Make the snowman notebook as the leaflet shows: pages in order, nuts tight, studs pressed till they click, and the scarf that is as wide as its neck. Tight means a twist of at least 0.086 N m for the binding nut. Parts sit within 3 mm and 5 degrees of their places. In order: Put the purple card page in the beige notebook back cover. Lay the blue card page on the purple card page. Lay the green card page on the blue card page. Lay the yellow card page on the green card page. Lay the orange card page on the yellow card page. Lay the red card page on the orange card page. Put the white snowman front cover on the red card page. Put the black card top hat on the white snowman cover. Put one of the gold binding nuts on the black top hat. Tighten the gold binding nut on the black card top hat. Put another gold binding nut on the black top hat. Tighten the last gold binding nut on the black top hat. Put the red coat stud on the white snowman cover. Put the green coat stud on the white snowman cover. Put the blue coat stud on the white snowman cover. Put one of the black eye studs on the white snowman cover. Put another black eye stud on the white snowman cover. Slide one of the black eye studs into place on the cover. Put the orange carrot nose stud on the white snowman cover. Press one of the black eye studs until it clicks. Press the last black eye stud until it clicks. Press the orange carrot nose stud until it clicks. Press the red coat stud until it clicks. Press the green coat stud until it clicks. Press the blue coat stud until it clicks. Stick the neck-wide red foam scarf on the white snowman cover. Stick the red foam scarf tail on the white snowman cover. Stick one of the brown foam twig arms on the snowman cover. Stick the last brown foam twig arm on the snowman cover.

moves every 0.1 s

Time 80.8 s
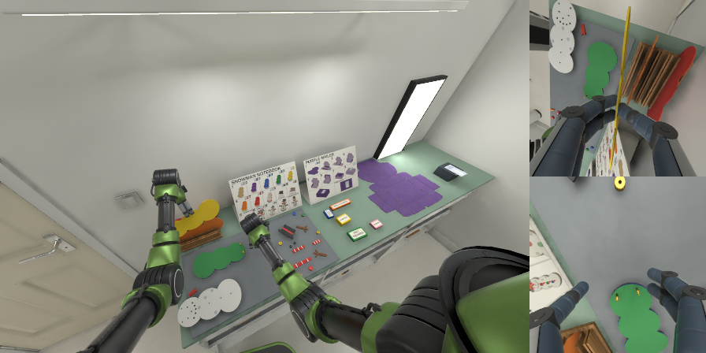C543 R482716366500600500517500401081t500451645i512548647m488548647e532657276 L412674371525596484437528573000t500506644i512493646m488493646e428639286

L525509452480458480500
L523512455484456480500
L521515458488454480500
L520517461491453480500
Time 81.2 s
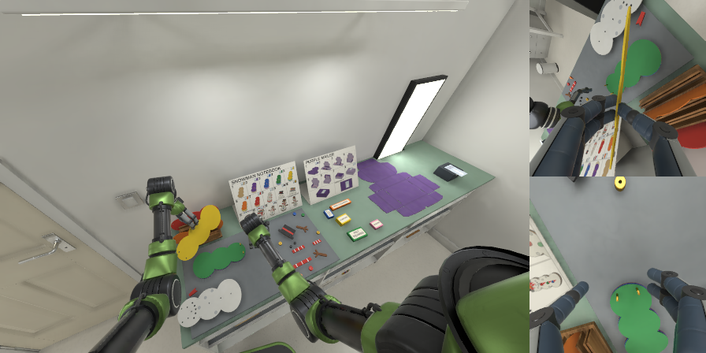C543 R483716366500600500517500401081t500451645i512548647m488548647e533657276 L420677357552584485422554532000t500506644i512493646m488493646e427644279

L518519465494453481500
L517520468497452483500
L515522472499452485500
L515523474501451487500
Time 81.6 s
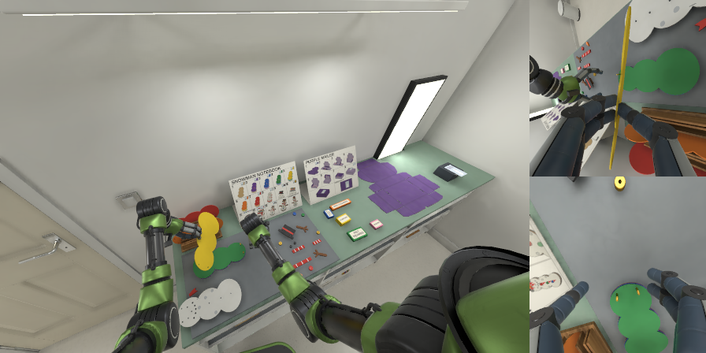C543 R483716366500600500517500401081t500451645i512548647m488548647e533657276 L426683348568572514428569490000t500506644i512493646m488493646e429653263

L514524478502451488500
L514525480504450490500
L513526483504450492500
L512527486505450494500t500480489
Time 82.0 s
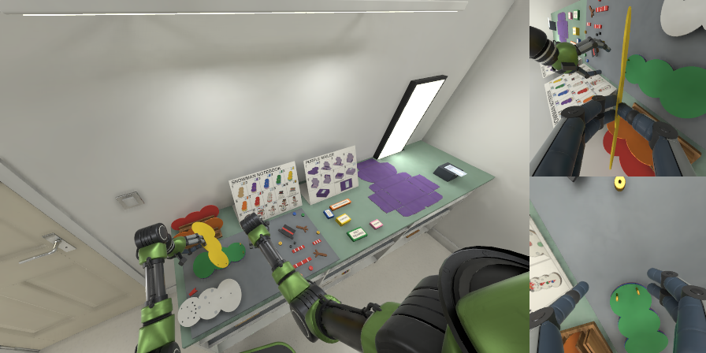C543 R483716366500600500517500401081t500451645i512548647m488548647e532657276 L430691343558564550450577460000t500506644i512493646m488493646e436660242

L511527488505450495500
L511528490505449496500
L510528492504450497500
L509528494503451499500
